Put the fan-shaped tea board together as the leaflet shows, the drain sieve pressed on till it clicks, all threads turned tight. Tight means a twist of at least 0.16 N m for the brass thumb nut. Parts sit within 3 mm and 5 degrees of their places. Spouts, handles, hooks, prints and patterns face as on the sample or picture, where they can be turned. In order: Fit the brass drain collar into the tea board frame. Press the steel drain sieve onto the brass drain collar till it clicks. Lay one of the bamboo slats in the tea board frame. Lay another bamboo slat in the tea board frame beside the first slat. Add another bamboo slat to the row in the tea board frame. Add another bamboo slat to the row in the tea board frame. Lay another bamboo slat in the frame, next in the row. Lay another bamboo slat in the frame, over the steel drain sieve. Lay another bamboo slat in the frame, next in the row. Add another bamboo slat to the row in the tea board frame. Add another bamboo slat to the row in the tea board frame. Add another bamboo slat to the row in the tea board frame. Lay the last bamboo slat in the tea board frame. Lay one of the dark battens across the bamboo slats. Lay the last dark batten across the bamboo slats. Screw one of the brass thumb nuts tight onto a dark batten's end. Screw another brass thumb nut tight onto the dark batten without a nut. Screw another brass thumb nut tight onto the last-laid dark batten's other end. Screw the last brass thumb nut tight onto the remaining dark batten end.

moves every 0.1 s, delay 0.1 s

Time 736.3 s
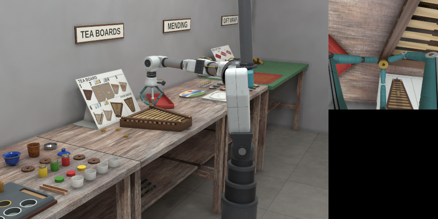C515 R480657856500600500428500431030t500478666i519511667m481511667e556583807

R501498498500430500500t500499501m499501501
R501498498500430500500
R501498498500429500500i501501501
R501498498500429500500
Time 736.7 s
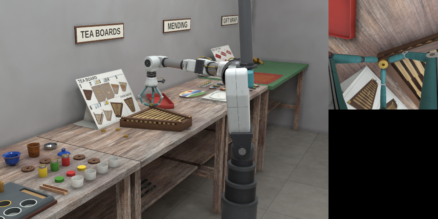C515 R480657856500600500501500400032t500477667i519511667m480511667e556583807

R501498498500429500500
R501498498500430500500
R501498498500430500500
R501498498500430500500
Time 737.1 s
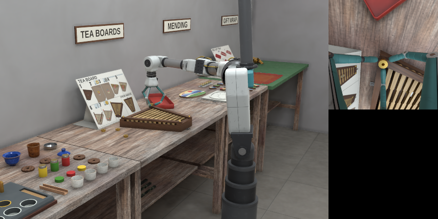C515 R480657856500600500580500440033t500477667i520512668m480512668e556583807

R501498498500429500500
R501498498500429500500
R501498498500429500500
R501498499500430500500
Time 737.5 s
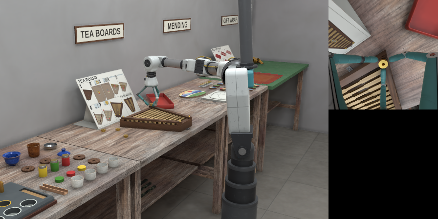C515 R480657856501600500600499507033t500477667i520512668m480512668e556583807

R501498499500430500500
R501498499500430500500
R501498498500429500500
R501498498500429500500
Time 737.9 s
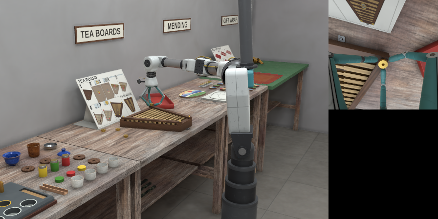C515 R480657856501600501555499583033t500477667i520512668m480512668e556583807

R501498498499429500500
R501498498499430500500
R501498498499430500500
R501498498500433500500
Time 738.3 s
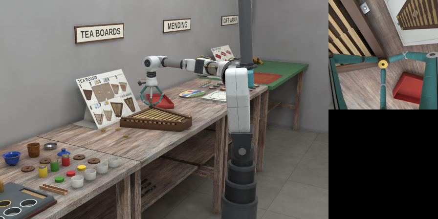C515 R480657856500600500487500599033t500477667i520512668m480512668e556582807

R502498498500452500500
R502498498500474500500
hold
hold
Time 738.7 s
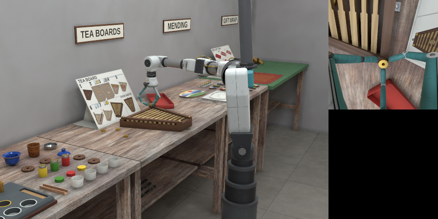C515 R480657856500600500440500580033t500477667i520512668m480512668e556582807

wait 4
R501498497
hold
hold
hold
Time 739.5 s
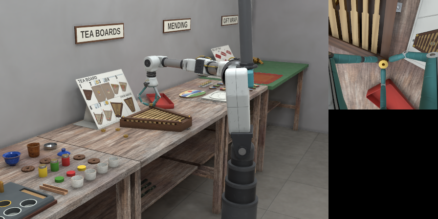C515 R480657856500600500439500579033t500477667i520512668m480512668e556582807

R501498499500503500500t500502500i497498500m502499500
R501498499500510500500t500505500i496497500m504497500
R501498499501528500500i496497500m504497500
R501498498501547500500t500505500i495497500m504498500
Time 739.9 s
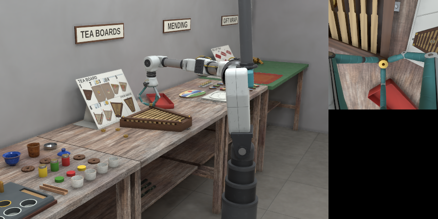C515 R480657856501600500445500583026t500481667i517510668m483510668e556582807

R501498498501561500500t500501500i498499499m502499499
R501498498500568501500t500504498i494497497m506497497
R501498498500570501500t500508495i490495494m510494494
R501498498500570501500t500509494i488494493m512493493
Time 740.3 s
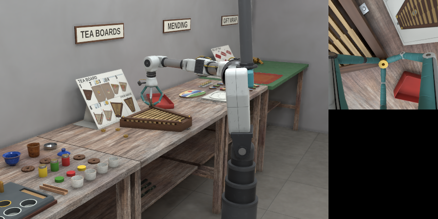C515 R480657856501600500510500600020t500484667i514508667m486509667e556583807

R501498498501570500500m510493494
R501497498501570500500t500508496
R501497498501570500500e494498498
R502497498500570500500
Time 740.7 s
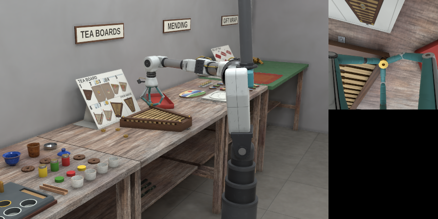C515 R480658856500600500579499562018t500485666i514508667m486507666e556583807

R502497498500571501500
R502498498500571501500
R502497498501570500500t500507496i490494494m510496495
R502497498500570500500
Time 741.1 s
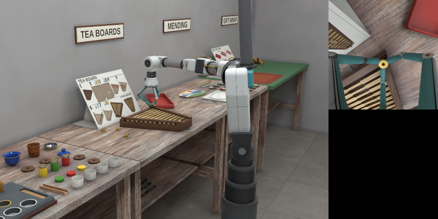C515 R480658856500600500599500485018t500485666i514508667m486507666e556582807

R501497498500570500500
R502498498500570500500
R502498498501570500500
R502498498501571500500
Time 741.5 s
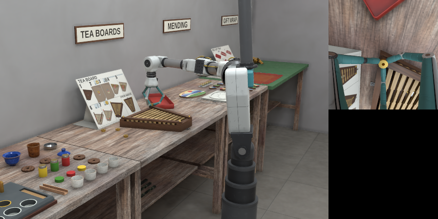C515 R480658856500600500557500418018t500484666i514507666m486508666e556583807

R502497498501571500500
R502497498500570501500
R502498498500570501500t500508496i489495494m510494495
R502498498500570500500
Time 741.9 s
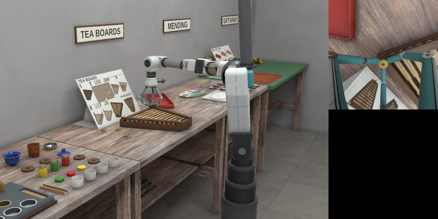C515 R480658856500600500480500402018t500484666i514507666m486508666e556583807

R502498498501570500500
R501498498501570500500
R502497498501570500500
R501497498500571500500
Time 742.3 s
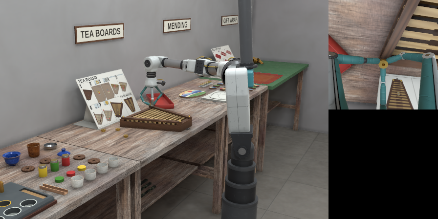C515 R480658856500600500410501456018t500485666i514508666m486508666e556583807

R501498497500571500500
R501498497500567501500t500506497i490494495m510495495
R501497498501547501500
R501497498500526500500
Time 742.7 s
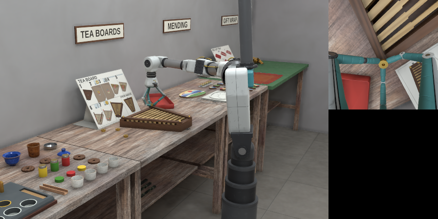C515 R480658856500600500403500523018t500485666i514508667m486508666e556584807

Ri491495495m509495495
R501498498500503500500
hold
Rm509496495
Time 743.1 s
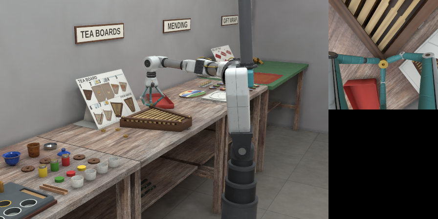C515 R480658856500600500407500537018t500485666i514507667m486507666e556584807

R501497498501499500500t500503499i495497498m505498498
R501497498500496500500t500499500i499500500m500500501
R501498498500483500500i501500500m499500500
R502498498500463500500t500499499i501501499m499500499
R502498498500445500500t500498499i502501499m499501499
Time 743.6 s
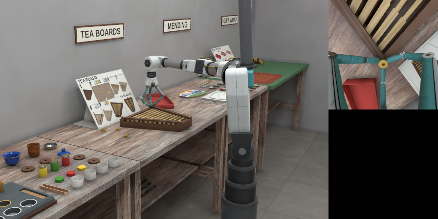C515 R480658856500600500404500527022t500483666i515508667m484508667e556584807

R502498498500435500500t500497500i502501500m498501500
R501498498500431500500t500496501i505502500m496503500
R501498498500430500500t500497501
R501498498500430500500t500498501i502502500
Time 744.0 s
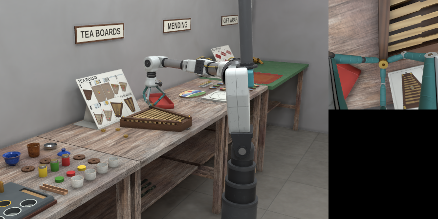C515 R480658856500600500406500465028t500480666i518510667m482510667e556583807

R501498498500430500500m500501501
R501498498500430500500t500499501i500500501
R501498498500429500500
R501498498500429500500
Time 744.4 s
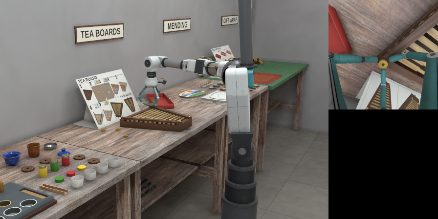C515 R480657856500600500461500408033t500478667i520512667m480512667e556583807

R501498498500429500500
R501498498500430500500
R501498498500430500500
R501498499500430500500
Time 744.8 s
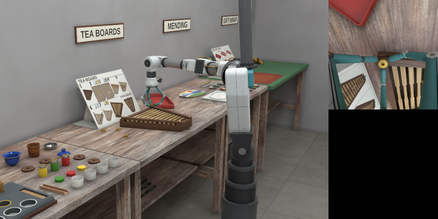C515 R480657856501600500550500413033t500477668i520511668m480512668e556583807

R501498499500430500500
R501499498500429500500
R501499498500429500500
R502498498500429500500
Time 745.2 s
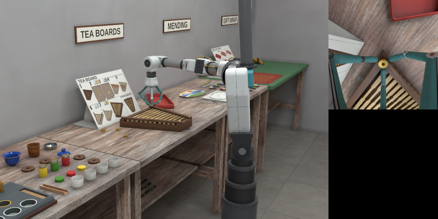C515 R480657856500600500594500467033t500477668i520511668m480512668e556583807

R502498499500430500500
R502498498500430500500
R501498498500430500500
R501498498499430500500
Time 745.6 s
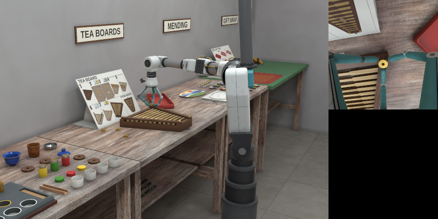C515 R480658856500600501589499546033t500477668i520511668m480512668e556583807

R501498498499429500500
R501498498500429500500
R501498498500429500500
R501498498500430500500
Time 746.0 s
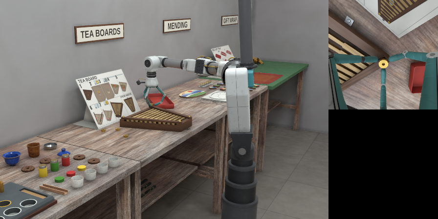C515 R480658856500600500527500596033t500477668i520511668m480512668e556583807

R501498498500430500500
R501498498500442500500
R501498498500463500500
hold
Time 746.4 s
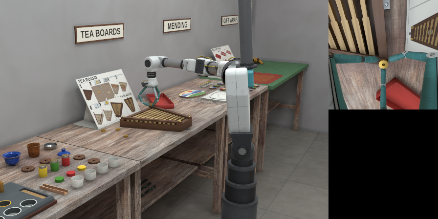C515 R480658856500600500451500587033t500477668i520511668m480512668e557582808

hold
hold
hold
R501498499500504500500t500503500i497499500m502498500
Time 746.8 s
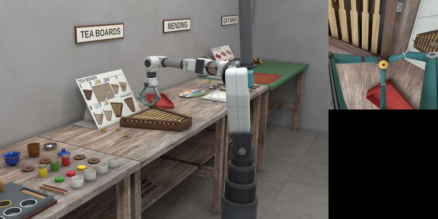C515 R480658856500600500439500579033t500477668i520511668m480512668e556582807

R501498499500510500500t500505500i495498500m504497500
R501498499500529500500t500505500i495498500m504497500
R502498498500548500500t500505500i495497500m505498500
R502498498501562500500t500502499i498498499m503499499
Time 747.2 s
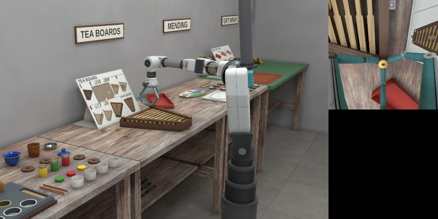C515 R480658856500600500463500593022t500483668i515509668m485509668e556582807

R501498498501567500500t500506496i494496496m506497496
R501498498501569500500t500509494i489494493m509494494
R501498498500570501500
R501497499500570501500m509495495
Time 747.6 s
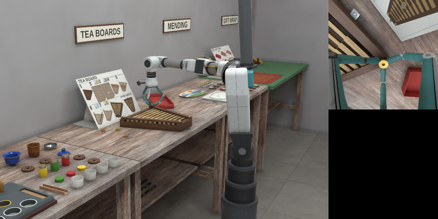C515 R480658856501600500529499596018t500485666i514508667m486508666e556583807

R501497499500570501500
R501497499500571500500t500507496
R502497499501571500500
R502498499501571500500
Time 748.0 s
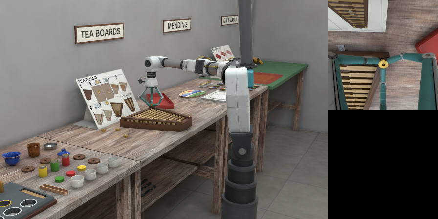C515 R480658856500600500590500544018t500484666i514508667m486507666e556583807

R502497499500570500500
R502497499500570500500e493499497
R502498498500570500500
R502497498500570500500
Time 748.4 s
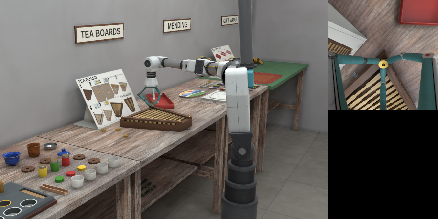C515 R479658856500600500594500465018t500484666i514508667m486507666e556583807

R502497498501571500500
R502497498501571500500
R502498498501570500500
R502498498500570501500
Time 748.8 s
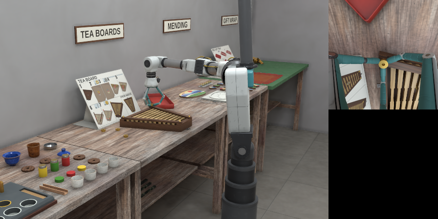C515 R480658856501600500539500408018t500484666i514508667m486507666e556583807

R502497498500570501500
R502497498500571501500
R502497498500571500500
R502497498500570500500
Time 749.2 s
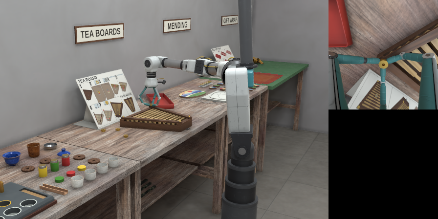C515 R480658856500600500451500413018t500485666i514508667m486507666e556583807

R502497498501570500500
R502497497501570500500t500507497m509497496
R502497497501570500500
R501498498500570501500
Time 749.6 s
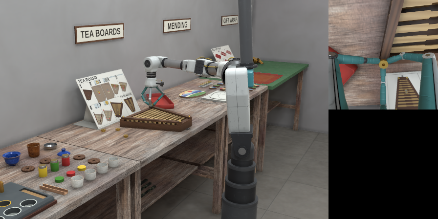C515 R480658856501600500406501466018t500485666i514508667m486508666e556584807

R501498498500567501500
R501498498500548501500t500506497i492494495m508496496
R501497498500526500500
Rt500505497
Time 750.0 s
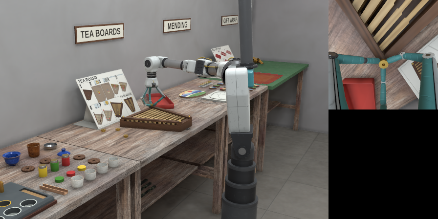C515 R480658856500600500406500533018t500485666i514508667m487508666e556584807

Ri491495495
hold
hold
hold
hold
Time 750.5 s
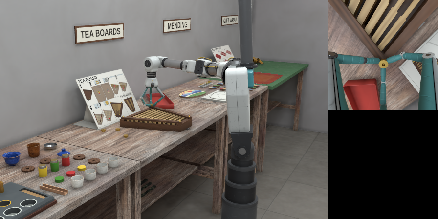C515 R480658856500600500407500537018t500484666i514508667m487508666e556584807

R501497497
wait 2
R501497497501498500500t500505498i493496496m506497497
R501497497501493500500t500502499i497498499m502499499
R501497497500474500500t500499500i501500500m500501500
R501497498500454500500t500499500i501500500m500501500
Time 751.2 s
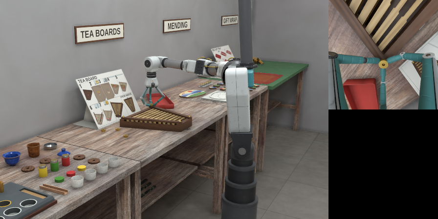C515 R480658856500600500405500532020t500484667i514509667m485508667e556584807

R501497498500439500500t500498500i502500500m499501500
R501497498500432500500t500498500i502501500
R501498498500430500500t500495500i504502500m496503500
R502498498500430500500i504502500m496503500
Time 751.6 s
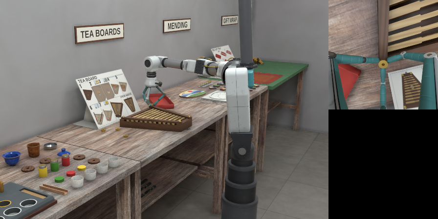C515 R480658856500600500406500465025t500481667i517509667m484509667e556584807

R502499498500430500500
R502498499500429500500i501501500m499501500
R501498499500429500500
R501498498500429500500
